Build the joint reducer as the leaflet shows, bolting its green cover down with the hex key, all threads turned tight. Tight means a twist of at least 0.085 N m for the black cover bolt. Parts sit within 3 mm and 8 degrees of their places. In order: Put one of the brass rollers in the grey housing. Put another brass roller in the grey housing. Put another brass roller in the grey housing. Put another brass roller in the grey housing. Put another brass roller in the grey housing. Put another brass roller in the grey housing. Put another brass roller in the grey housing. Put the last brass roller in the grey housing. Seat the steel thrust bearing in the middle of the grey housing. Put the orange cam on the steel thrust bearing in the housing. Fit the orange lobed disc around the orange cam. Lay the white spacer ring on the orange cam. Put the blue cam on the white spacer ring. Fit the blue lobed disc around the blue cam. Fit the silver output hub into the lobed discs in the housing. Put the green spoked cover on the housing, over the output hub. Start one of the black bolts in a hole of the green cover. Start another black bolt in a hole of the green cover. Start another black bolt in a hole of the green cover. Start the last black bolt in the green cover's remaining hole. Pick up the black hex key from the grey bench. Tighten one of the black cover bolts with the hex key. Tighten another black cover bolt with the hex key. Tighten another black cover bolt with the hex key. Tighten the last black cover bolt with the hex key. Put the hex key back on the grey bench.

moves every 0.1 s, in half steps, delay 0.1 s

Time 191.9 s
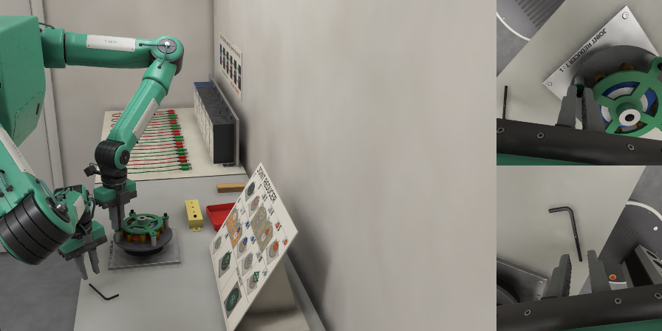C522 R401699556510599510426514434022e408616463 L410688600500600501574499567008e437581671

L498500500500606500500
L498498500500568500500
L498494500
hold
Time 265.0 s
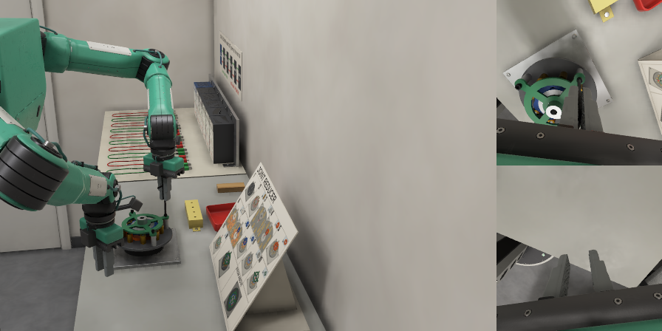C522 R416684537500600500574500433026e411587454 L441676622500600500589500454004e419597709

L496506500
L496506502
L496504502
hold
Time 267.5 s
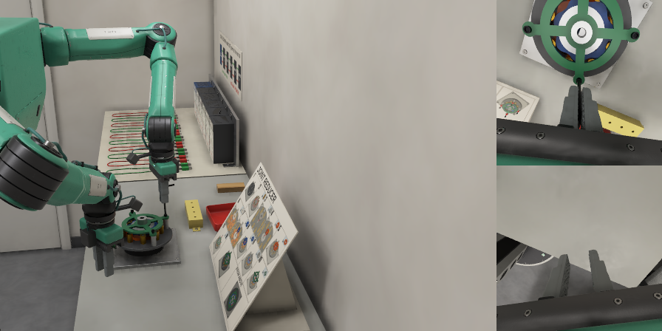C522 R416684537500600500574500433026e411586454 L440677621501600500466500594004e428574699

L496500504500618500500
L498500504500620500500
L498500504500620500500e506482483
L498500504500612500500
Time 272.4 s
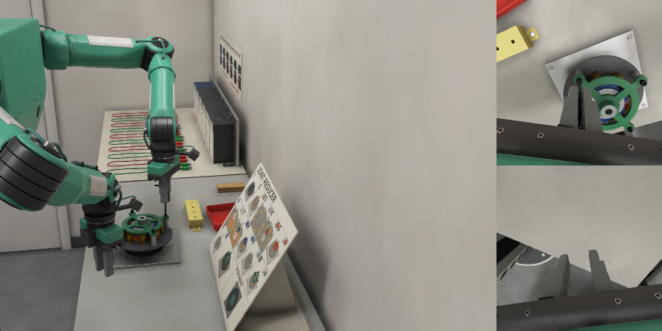C522 R416684537500600500574500433026e411587454 L441677621501600500455500411004e424586705

L496500498500620500500
L496500500500618500500e509476489
L496500500498620500500
L496500500500620500500
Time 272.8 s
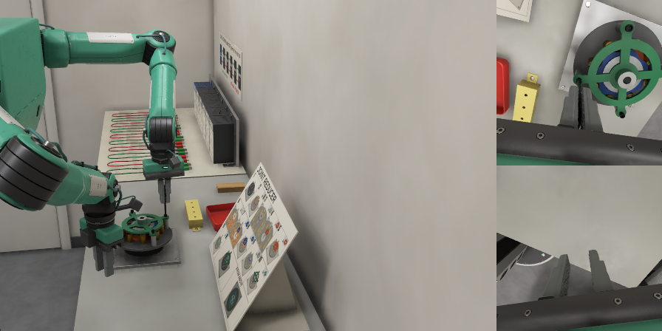C522 R416684537500600500574500433026e411587454 L441677621501600500402501478004e426581702

L494500501500622500500e509476487
L496500502500620500500
L496500502500620500500
L496500502500618500500e506478485
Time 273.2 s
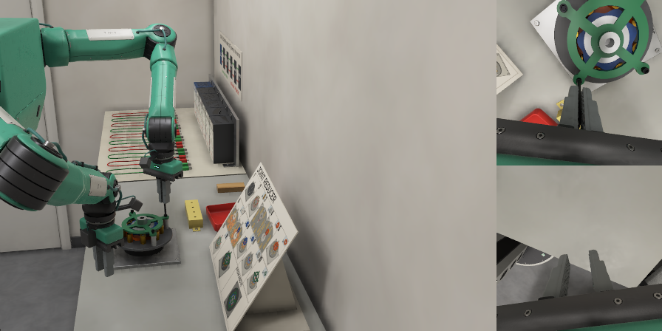C522 R416684537500600500574500433026e411587454 L440677621501600500421500562004e427576700

L496500502500622500500
L496500502500620500500
L496500504500620500500
L496500504500620500500
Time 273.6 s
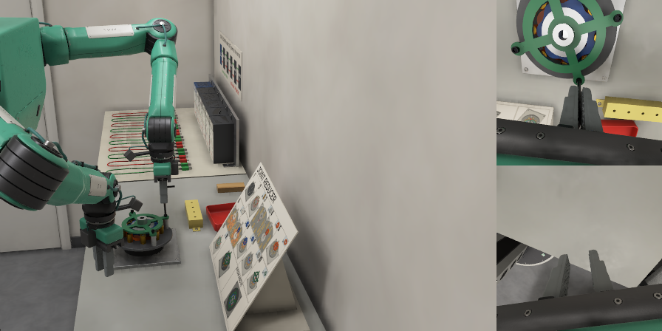C522 R416684537500600500574500433026e411586454 L440677621501600500498500600004e429571697

L498500504500620500500e498504504
L498500504500620500500
L498500504500612500500
L498492502500572500500
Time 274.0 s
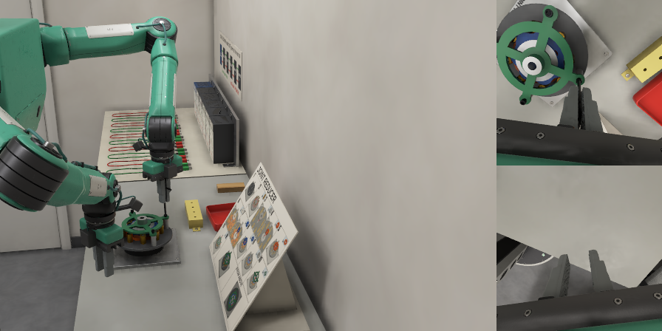C522 R416684537500600500574500433026e411587454 L440677622501600500576500566004e429570697

L498486502502520500500
L496488500502454500500
L496494500500406500500
L496498498500384500500
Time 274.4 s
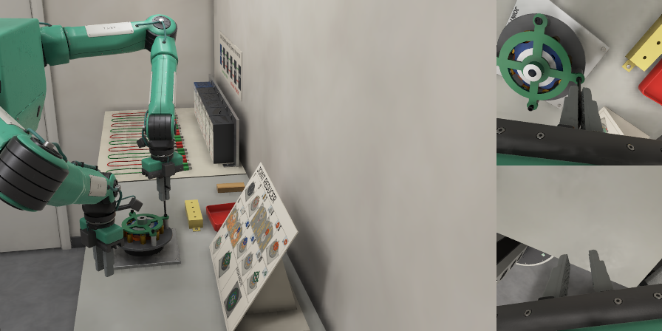C522 R416684537500600500574500433026e411587454 L440675622501600501574499567004e429568697

L498500500500380500500e497518508
L498500498500380500500
L498498498500380500500
L498498498500380500500
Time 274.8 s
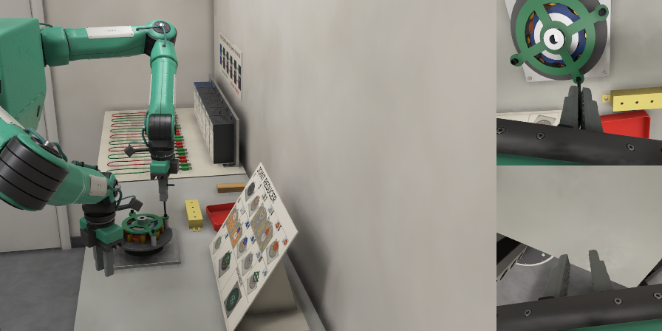C522 R416684537500600500574500433026e411587454 L440675621500600501496499600004e428573699

L500498498500380498500e495524509
L500498500500380498500
L500500500500380500500e495524507
L500500500500378500500
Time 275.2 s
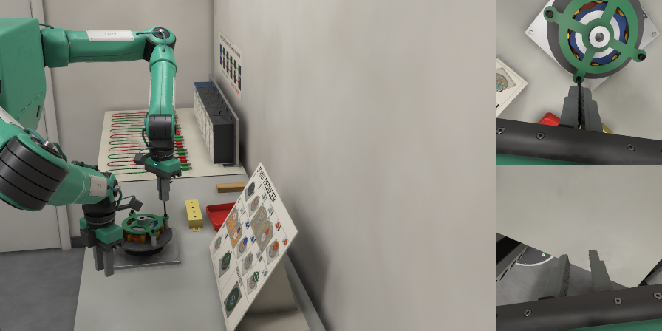C522 R416684537500600500574500433026e411587454 L440675621500600500420500560004e426578702

L500498500500380498500e495520507
L500498502500380498500
L500498500500380500500
L500500502500380500500e493526507
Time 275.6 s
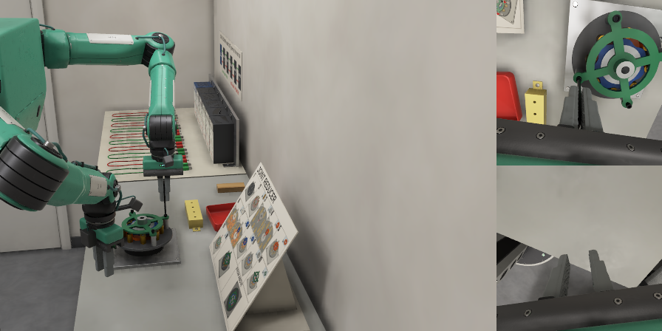C522 R416684537500600500574500433026e411587454 L441675621500600500406500465004e424584704

L500500502500380500500
L500498504500382500500
L498498504500380500500e491522509
L498498504502380500500
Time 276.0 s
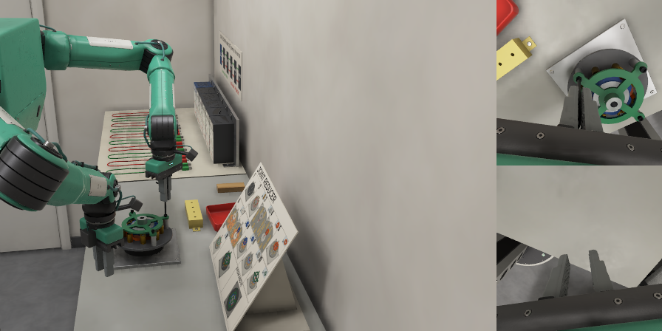C522 R416684537500600500574500433026e411587454 L441675621500600500457500410004e423588706

L496498502502380500500
L496498502500382500500e489528507
L496500504500382498500
L496500504500380500500e489526507
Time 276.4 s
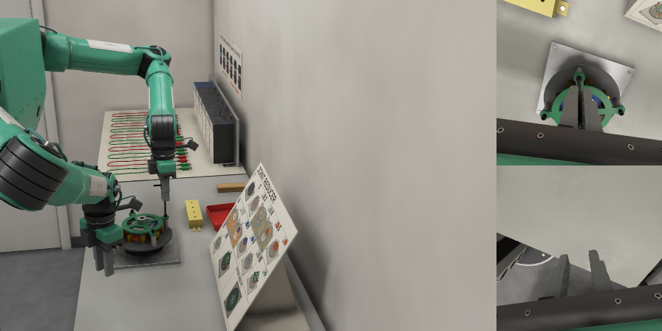C522 R416684537500600500574500433026e411587454 L441675622500600500552500415004e420595708

L496500502500388500500
L496500500500430500500
L496502500500474500500
L498502500
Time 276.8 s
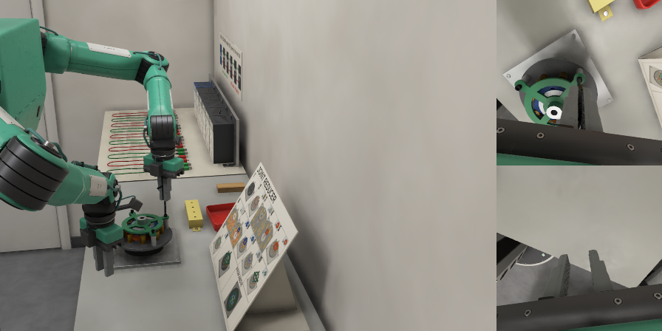C522 R416684537500600500574500433026e411587454 L441676622500600500588500453004e418599709

L498504502
L498506502500500500500
L498506500
hold
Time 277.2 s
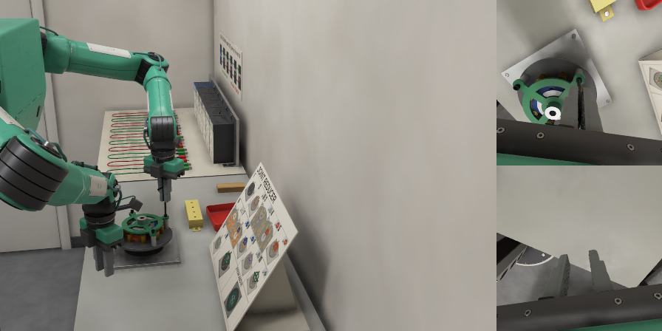C522 R416684537500600500574500433026e411587454 L441677622500600500589500454004e418599709

hold
L498500502500548500500
L498500500500596500500e513472492
L500500500500618500500
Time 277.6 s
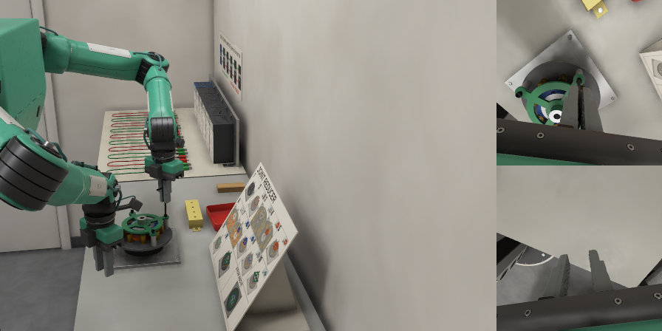C522 R416684537500600500574500433026e411587454 L441677622500600500568500427004e419597708

L498500500500618500500
L498500500500616500500e513476489
L498500498500618500500
L498500498500618500500
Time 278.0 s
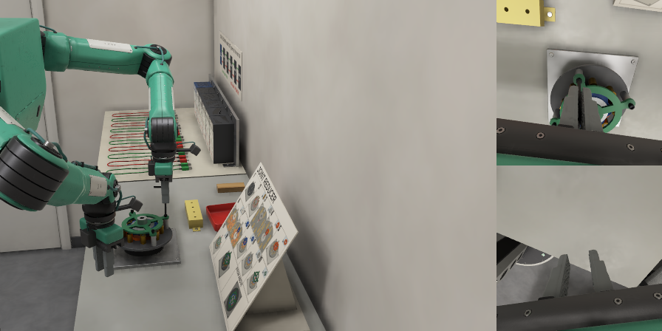C522 R416684537500600500574500433026e411587454 L441677621500600500500500400004e421593707

L496500498500618500500e513476487
L496500500500618500500
L496500500500618500500e511474489
L496500500500618500500
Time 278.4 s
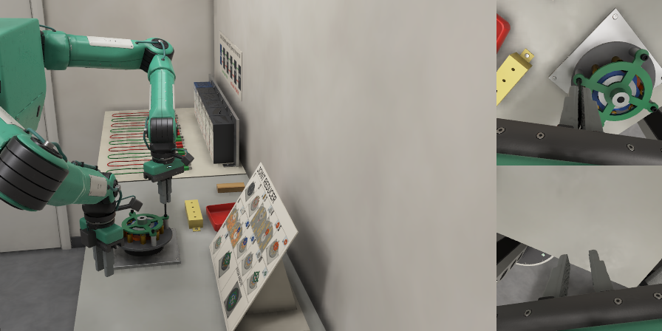C522 R416684537500600500574500433026e411587454 L441677621500600500423501436004e424587705

L496500500500618500500e511474487
L496500500500618500500
L496500500500618500500
L496500502500618500500e507478491
